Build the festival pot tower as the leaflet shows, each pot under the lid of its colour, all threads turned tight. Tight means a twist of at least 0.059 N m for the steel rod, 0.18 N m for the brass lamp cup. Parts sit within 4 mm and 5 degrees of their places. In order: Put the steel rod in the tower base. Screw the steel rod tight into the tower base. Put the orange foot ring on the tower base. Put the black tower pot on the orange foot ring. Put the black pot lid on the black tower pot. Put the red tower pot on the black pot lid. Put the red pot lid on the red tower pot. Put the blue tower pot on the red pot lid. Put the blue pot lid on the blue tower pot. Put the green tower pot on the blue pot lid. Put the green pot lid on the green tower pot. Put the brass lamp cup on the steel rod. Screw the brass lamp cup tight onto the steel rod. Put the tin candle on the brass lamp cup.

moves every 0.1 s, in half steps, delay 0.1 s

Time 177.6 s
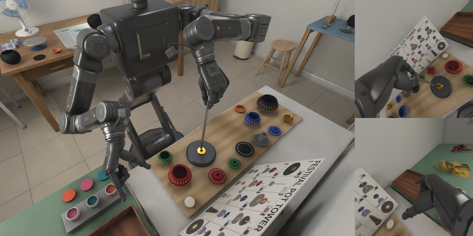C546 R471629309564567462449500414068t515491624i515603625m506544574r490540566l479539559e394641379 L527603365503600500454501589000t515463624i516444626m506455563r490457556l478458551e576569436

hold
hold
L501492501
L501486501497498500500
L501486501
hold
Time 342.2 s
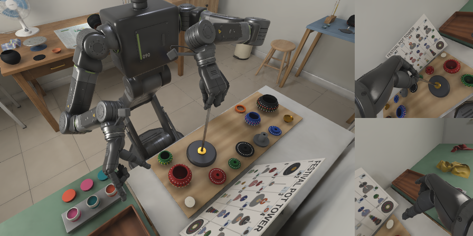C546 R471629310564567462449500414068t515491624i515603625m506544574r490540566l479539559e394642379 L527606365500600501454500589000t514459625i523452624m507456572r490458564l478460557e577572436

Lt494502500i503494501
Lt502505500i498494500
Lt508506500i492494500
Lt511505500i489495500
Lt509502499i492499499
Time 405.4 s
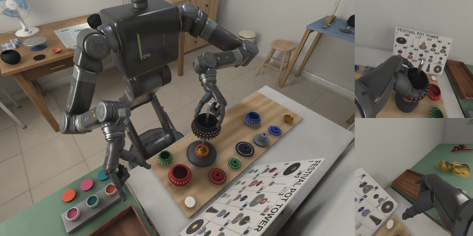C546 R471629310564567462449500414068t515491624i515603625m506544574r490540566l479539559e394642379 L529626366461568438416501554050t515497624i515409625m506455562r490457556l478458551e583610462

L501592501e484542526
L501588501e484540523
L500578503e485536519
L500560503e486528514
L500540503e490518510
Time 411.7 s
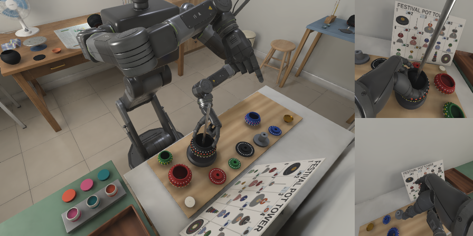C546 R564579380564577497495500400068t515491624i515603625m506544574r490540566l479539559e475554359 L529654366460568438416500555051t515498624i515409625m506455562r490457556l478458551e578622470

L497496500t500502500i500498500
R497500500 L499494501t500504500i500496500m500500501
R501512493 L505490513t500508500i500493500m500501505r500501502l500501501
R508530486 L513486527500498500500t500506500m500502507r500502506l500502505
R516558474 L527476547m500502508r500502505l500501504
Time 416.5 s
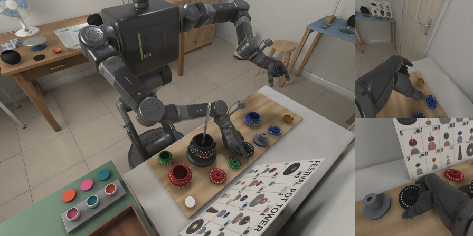C546 R577676370563578497496500400066t515492624i515602625m506544574r490540566l479539559e475621373 L622628432534567434411500454064t515507624i515400625m506456574r490460566l479461560e583582528

hold
R499498501500502500500t500505500i500496500
R500500503t500506500i500495500
Rt500506500i500495500
R500498500t500506500i500495500
Rt500507500i500494500
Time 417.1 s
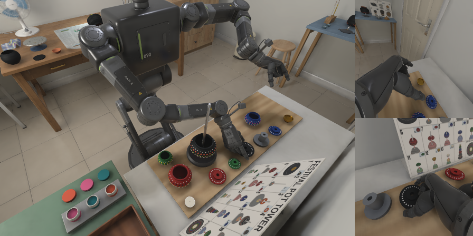C546 R578677370563578497495500400058t516497624i515597625m506544574r490540566l479539559e476621374 L622628432534567434411500454064t515507624i515400625m506456574r490460566l479461560e583582528

Rt499507500i500497500
Rt499503500i500498500
Rt499507501i500493501m500500498r500500499l500500499
Rt500508501i500490501m500500497r500500497l500500497
Rt500510501i500490501m500500497l501500497
Rm500500497r500500497
Rm500500497r500500497l501501498
Rm500500497l500500498
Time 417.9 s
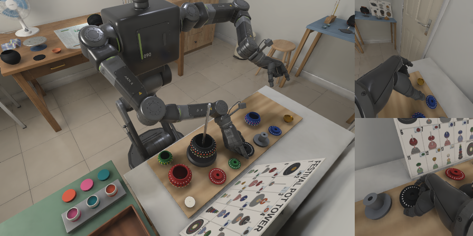C546 R578677370563578497495500400052t516501624i515593625m506544570r490540562l479539556e476621374 L622628432534567434411500454064t515507624i515400625m506456574r490460566l479461560e583582528

R497488500m500500497r500500497l500500498
R497472500m500500497l500500498
R499450499
R496436499m500500497r499501499l500501499
R493422499500498500500e498470470
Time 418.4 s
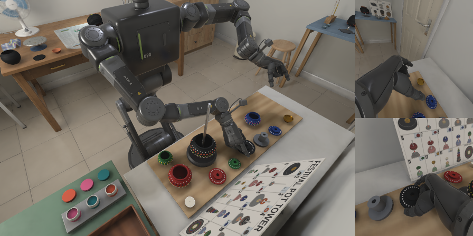C546 R578671370563578497495500400052t515502624i515593625m506544566r491540559l479540553e475620373 L622628432534567434411500454064t515507624i515400625m506456574r490460566l479461560e583582528

R487410499499496499500e495464462
R482400496500494500500r500501499l500501499e489458456
R476390496500492500500e485456455
R472382495500490500500e480452454
R465382497500488500500e476450452
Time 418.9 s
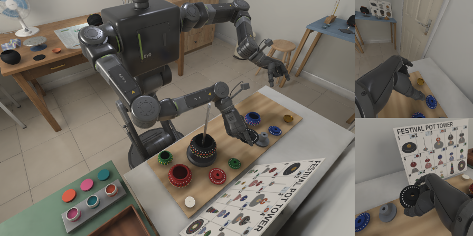C546 R574648369563577499499500400052t515502624i515593625m506544564r490541558l478541552e473612363 L622628432534567434411500454064t515507624i515400625m506456574r490460566l479461560e583582528

R459384494500488500500e472450454
R455386493500486500500e469448454
R450386491500484500500e462448453
R447390491500482500500e459448456
R443392490500482500500e454450459
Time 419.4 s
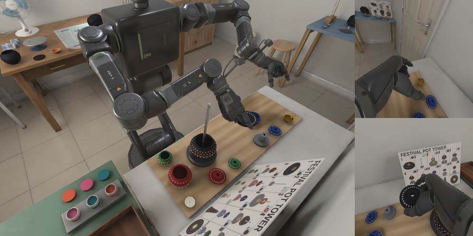C546 R564621368563577506510500401052t515502624i515593625m506544564r490541558l478541552e465600352 L622629432534567434411500454064t515507624i515400625m506456574r490460566l479461560e583582528

R440392490500482500500e451450462
R435404490500482500500e447456466
R429422490500484500500e440468468
R423448491500488500500e434478470
R419470489501492499500e430490475
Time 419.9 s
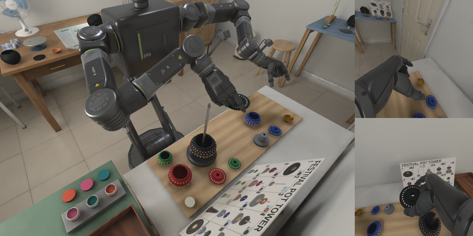C546 R547599367562577515525499403052t515502624i515593625m506544564r490541558l478541552e449588342 L622629432534567434411500454064t515507624i515400625m506456574r490460566l479461560e583582528

R418488491503494500500
R416498489501494501500
R425502492
R440502493500496500500
R463500495
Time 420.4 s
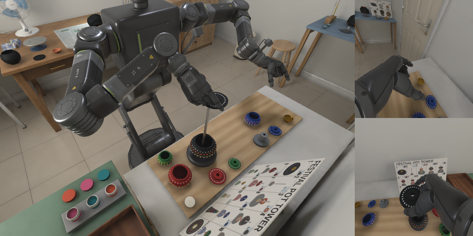C546 R531598365561577518528500404052t515502624i515593625m506544564r490541558l478541552e435589338 L622628432534567434411500454064t515507624i515400625m506456574r490460566l479461560e583582528

R482498496
hold
hold
hold
hold
R500502500500500506500
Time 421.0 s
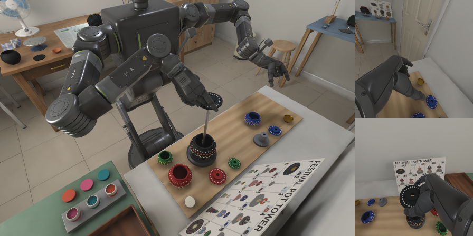C546 R527598365561577519529500404052t515502624i515593625m506544564r490541558l478541552e430589338 L622628432534567434411500454064t515507624i515400625m506456574r490460566l479461560e583582528

R503504500500500511500
R504506498
R501508499
R499510499
R496510499
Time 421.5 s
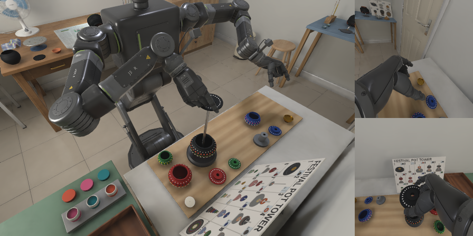C546 R528600365557580519529502404052t515502624i515593625m506544564r490541558l478541552e432589338 L622629432534567434411500454064t515507624i515400625m506456574r490460566l479461560e583582528

R496510499
R497508500
R497504500
hold
hold
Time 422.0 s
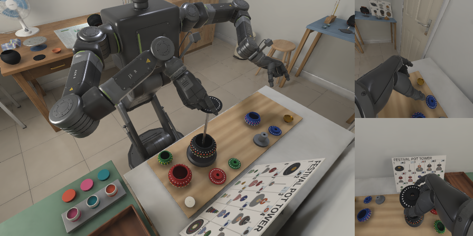C546 R528602365557580519529502404052t515502624i515593625m506544564r490541558l478541552e431590338 L622628432534567434411500454064t515507624i515400625m506456574r490460566l479461560e583582528

hold
R499518499e494506500
R499542499e489518503
R497570500e483536506
R497584500e480548509
R497596500e479554513
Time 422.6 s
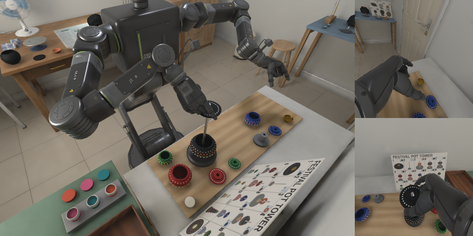C546 R528611364557580519529502404052t515502624i515593625m506544564r490541558l478541552e429596339 L622628432534567434411500454064t515507624i515400625m506456574r490460566l479461560e583582528

R499596499e479552513
R497596500e479550516
R497598500e481550517
R497594500e482546519
R496596499e482546519
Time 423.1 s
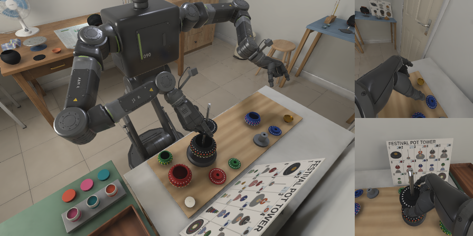C546 R528632365557580519529502404052t515502624i515593625m506544564r490541558l478541552e425606342 L622628432534567434411500454064t515507624i515400625m506456574r490460566l479461560e583582528

R497582500e486538517
R497568500e490532516
R500544500e495522511
R497530500e496514507
R499512499
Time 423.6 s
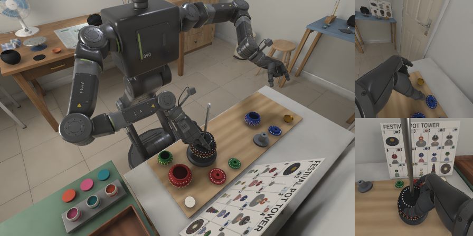C546 R528651365557580519530502404052t515502624i515593625m506544564r490541558l478541552e422615346 L622628432534567434411500454064t515507624i515400625m506456574r490460566l479461560e583582528

hold
hold
hold
R499500499500502500500t500505500i500495500
Rt499500500i500499500
R497498500500502500500t500499500i500501500
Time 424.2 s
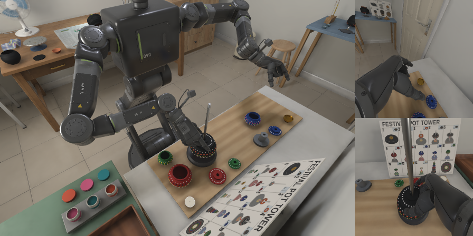C546 R528653365557580518529502404053t515501624i515593625m506544564r490541558l478541552e421615347 L622628432534567434411500454064t515507624i515400625m506456574r490460566l479461560e583582528

Rt500499500i500502500
R497496500t500498500i500502500
R496494499t500497500i500503500
R484490493t500492500i500507500m500499504r500500502l500499502
R466484487500498500500t500492500i500507500m500500506r500499504l500499504
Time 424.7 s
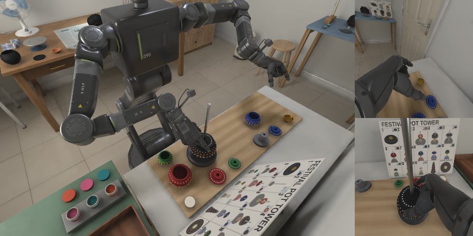C546 R528652365557580518528502404058t515497624i515597625m506544564r490541558l478541552e422615347 L622628432534567434411500454064t515507624i515400625m506456574r490460566l479461560e583582528

R444474480m500500506l500499503
R429468473500502497500m500500506e422464492
R426478462500512494500r500500502l500500502e421470499
R430492452500524492500m500500503r500500502e427484507
R441510446501532490500r500500502e441500516
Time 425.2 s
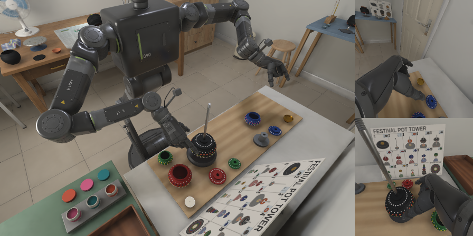C546 R512647357560579514522500402067t515490624i515602625m506543573r490540563l478540557e404609346 L622628432534567434411500454064t515507624i515400625m506456574r490460566l479461560e583582528

R449518443500536489500r500500502l501500502e452508518
R453524442500538489500r500500502e462512519
R453526442498540487500r500500502e466514518
R456524444498538487500l500499501
R461520451500532489500
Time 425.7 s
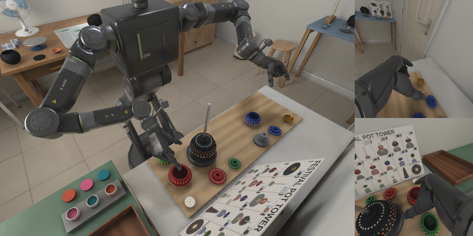C546 R502652344568573495494499400067t515490624i515602625m506544574r490540565l479540559e396611350 L622628432534567434411500454064t515507624i515400625m506456574r490460566l479461560e583582528

R469514463500526492500
R478510474500518494500
hold
R496502493
hold
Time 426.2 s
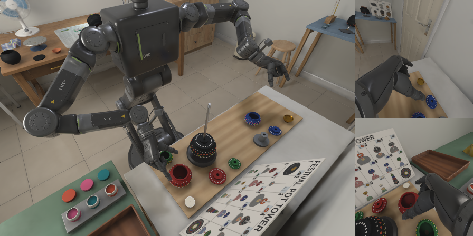C546 R496655337571569484478500402067t515490624i515602625m506544574r490540566l478539559e392613352 L622628432534567434411500454064t515507624i515400625m506456574r490460566l479461560e583582528

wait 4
R501500499
hold
hold
hold
R510514498501502499500t500505501i500498501
R520528497t500507501i500496501
R525538497i500496500
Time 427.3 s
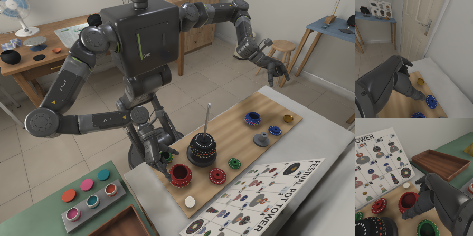C546 R498656337571569484478500403064t515493624i515601625m506544574r490540566l478539559e393613352 L622628432534567434411500454064t515507624i515400625m506456574r490460566l479461560e583582528

R524538495t500504500i500497500e526520502
R520536497t500503500i500497500e524516501
R517530497t500499500i500499500
R508520497t500504501i500494501m500500499r500500499
Rt500501500i500499500m500500501r500500501
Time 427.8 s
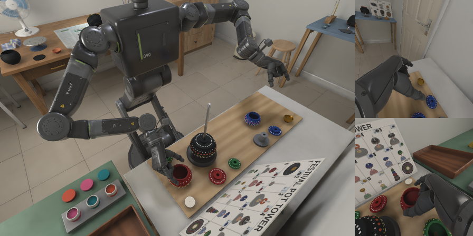C546 R503665336571569484478500403056t515498625i515595626m506544574r490540566l478539559e399618353 L622628432534567434411500454064t515507624i515400625m506456574r490460566l479461560e583582528

Rt500502500i500498500m500500501r500500501
Rt500507501i500493501m500500498r500500498l501500498
Rt500515501i501485501r500500497
Rt500498500i500502500m501500500r499500500l500500501
Rt500498499i500502499m500500501r500500501l500500501
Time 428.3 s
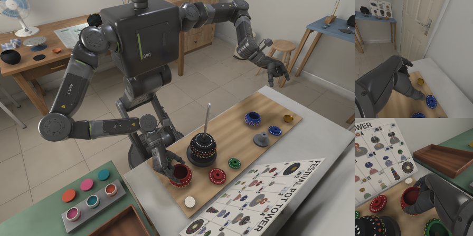C546 R503665336571569484478500403043t515507626i515586627m506544572r490540564l479539558e399619353 L622628432534567434411500454064t515507624i515400625m506456574r490460566l479461560e583582528

R497498500t500503500i500497500m500500498r500501498l500501498
R496498499499498499500t501510500i501490500r500500497
Rt501511500i501489500m500500497r500500497l501501497
Rt500509499m500500497r500500497l501501498
Rt500510499i501491499m500500497l501501498
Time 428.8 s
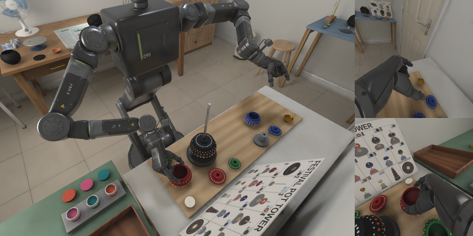C546 R503665336571568484479500402042t516508625i515585626m506544570r490540562l479540555e399619353 L622628432534567434411500454064t515507624i515400625m506456574r490460566l479461560e583582528

Rt500511499i501490499m500500497r500500497l500500498
Rt500512499i500488499m500500497r500501497l500500498
Rt501514499i500487499m500500497l500500498
Ri500486499m500500497r500501498l500501498
hold
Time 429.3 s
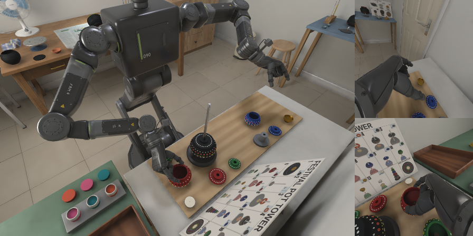C546 R503665336571568484478500402041t515508625i515585626m506544565r490541558l479541552e399619353 L622628432534567434411500454064t515507624i515400625m506456574r490460566l479461560e583582528

Rm500501498r500501498l500501499
hold
R500494500
R500478500
R499458499
R499438499
R500424503500496500500e497468483
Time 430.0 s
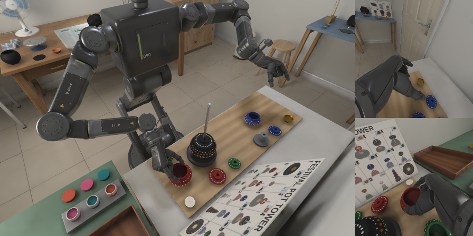C546 R503662336571568484478500402042t515508625i514585626m506545563r490542556l478542551e398618353 L622628432534567434411500454064t515507624i515400625m506456574r490460566l479461560e583582528

R504408504500490500500e495458479
R507398507500486500500e492450476
R510386510500480500500e494444478
R512378514500478500500e494442478
R513374515500474500500e497440480
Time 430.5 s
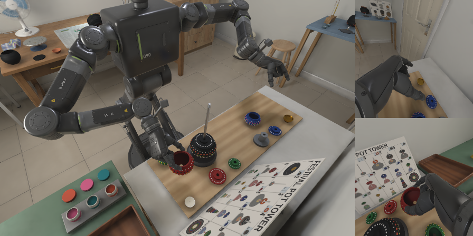C546 R504640337572568490486500401042t515508625i514585626m506545563r490542556l478542551e397608348 L622628432534567434411500454064t515507624i515400625m506456574r490460566l479461560e583582528

R513372515500474500500e497438480
R513372512500474500500e501438482
R513374512500476500500e505440483
R514374514500476500500e510442484
R517374517500476500500e518444484
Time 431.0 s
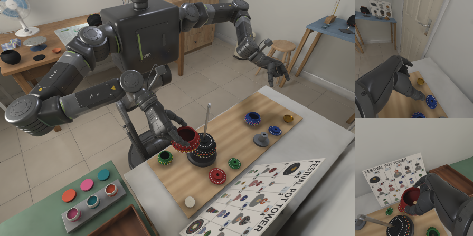C546 R508610341572569505507500400042t515508625i514585626m506545563r490542556l478542551e397594343 L622628432534567434411500454064t515507624i515400625m506456574r490460566l479461560e583582528

R523392528500476500500e532454484
R534414540501480499500t500514499i502486499r499501499e548466482
R544446553501484499500
R551472560500488500500
R555492564500492500500
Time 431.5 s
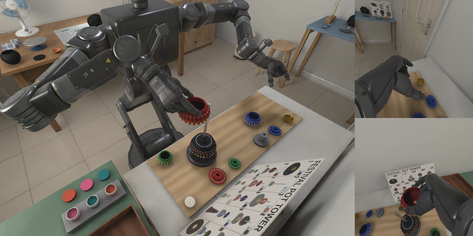C546 R516587351570569518525500403042t514508625i515584626m506545563r490543556l478542551e410583338 L622628432534567434411500454064t515507624i515400625m506456574r490460566l479461560e583582528

R554498562500494500500
R544502553
R531500540500496500500
R515500522
hold
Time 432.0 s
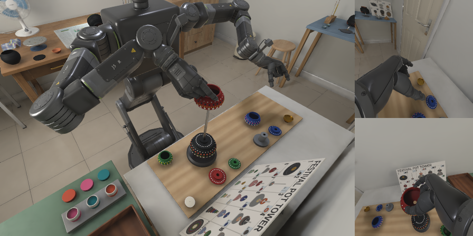C546 R527587363569569521529500404042t514508625i515584626m506545563r490543556l478542551e424584337 L622629432534567434411500454064t515507624i515400625m506456574r490460566l479461560e583582528

hold
hold
hold
hold
hold
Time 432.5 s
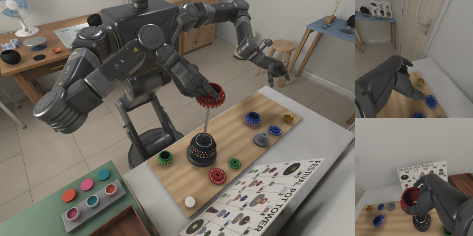C546 R527587364569569522530500405042t514508625i515584626m506545563r490543556l478542551e426584337 L622628432534567434411500454064t515507624i515400625m506456574r490460566l479461560e583582528

R500500500t502515499i500487499e499494499
R501502499
R501506499
R499508499
R497510500
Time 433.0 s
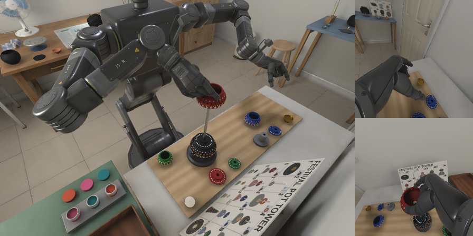C546 R528587364569569522530500405042t515508625i514585626m506545563r490543556l478542551e426583337 L622628432534567434411500454064t515507624i515400625m506456574r490460566l479461560e583582528

R496508499
R496508499
R497508500
hold
hold
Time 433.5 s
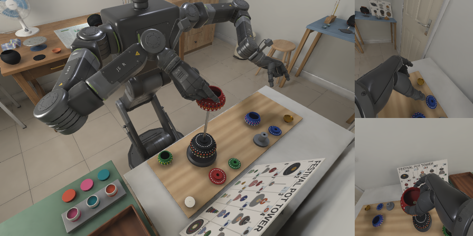C546 R528590364569569522530500405042t515508625i514585626m506545563r490543556l478542551e425585337 L622628432534567434411500454064t515507624i515400625m506456574r490460566l479461560e583582528

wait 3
R496498499
hold
hold
R496514499
R496536499
R496562499
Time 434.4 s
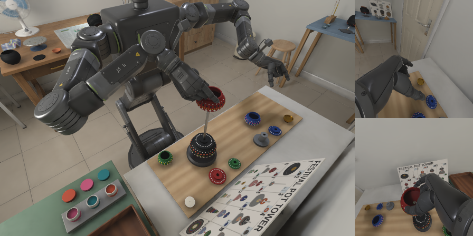C546 R528591364569569522530500405042t515508625i514585626m506545563r490543556l478542551e425585337 L622628432534567434411500454064t515507624i515400625m506456574r490460566l479461560e583582528

R497578500
R497588500e480546509
R497590500
R496588499
R497590500
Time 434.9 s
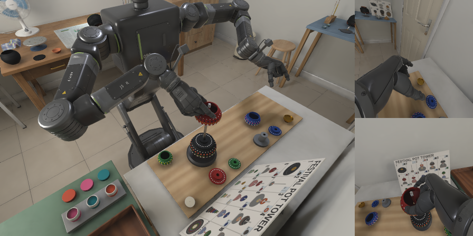C546 R528609364569569522530500405042t515508625i514585626m506545563r490543556l478542551e421596339 L622628432534567434411500454064t515507624i515400625m506456574r490460566l479461560e583582528

R496590499
R499586499t500514499i502486499e482542516
R497574497e486532514
R499558499e490524510
R497540500
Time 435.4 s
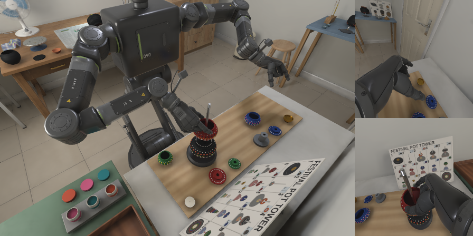C546 R528631364569569522530500405042t514508625i515584626m506545563r490543556l478542551e417607343 L622628432534567434411500454064t515507624i515400625m506456574r490460566l479461560e583582528

R497524500
R497512500
hold
hold
hold
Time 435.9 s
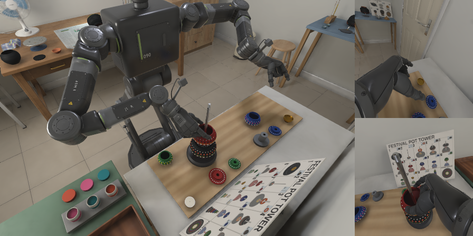C546 R528637365569569522530500405042t514508624i515584626m506545563r490543556l478542551e416610344 L622628432534567434411500454064t515507624i515400625m506456574r490460566l479461560e583582528

Rt501507500i501493500
R499498499500502500500t501500500i500499500
Rt500499500i500501500
Rt500499500i500502500
R496496499t500498500i500502500
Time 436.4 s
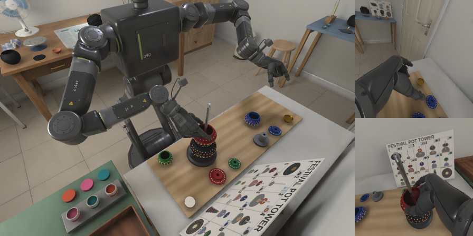C546 R528637364569569521529500404044t514506624i515586626m506545563r490543556l478542551e416611344 L622628432534567434411500454064t515507624i515400625m506456574r490460566l479461560e583582528

R494494497t500497500i500503500
R481488493t500492500i500508500m500499504r500499504l501498502
R463484487500498500500t501492500i500509500m500498507l500499502
R440472479500496500500m500499509r500498507l501498506
R429468473500494500500l500500504
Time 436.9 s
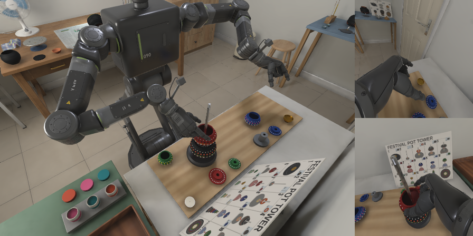C546 R525635364569569521529500404055t514499625i515594626m506544566r490542559l478541553e413609344 L622628432534567434411500454064t515507624i515400625m506456574r490460566l479461560e583582528

R447476472499484501500i500501500m500501504r500500504l500499502
R475494474499472504500m500500502r500500502l500500502e446450498
R502508474497464506500r500500502e474456495
R515516476496460507500m500500501
R523522475494458506500r500500502l501500501
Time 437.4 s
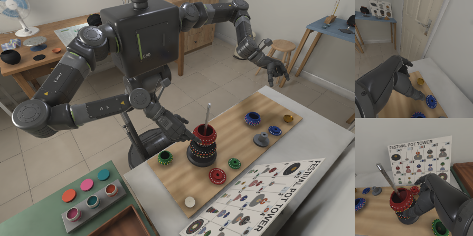C546 R515632358563571531544500410059t515497624i515597626m506543574r490541564l478540558e398598344 L622628432534567434411500454064t515507624i515400625m506456574r490460566l479461560e583582528

R525524474496458504500
R528532471496458504500l500500501
R532538464496458504500l500499501
R536546460496462504500
R538548454494468503500
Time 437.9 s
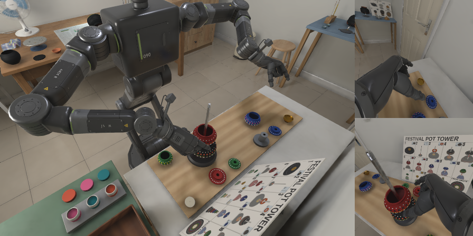C546 R521639352546575548573500431059t515497624i515597626m506544574r490541566l478539559e403591340 L622628432534567434411500454064t515507624i515400625m506456574r490460566l479461560e583582528

R543556449493470504500e566526494
R550566442494472503500e574568507
R552576439496472502500
R551578438496476502500
R545570444496480502500
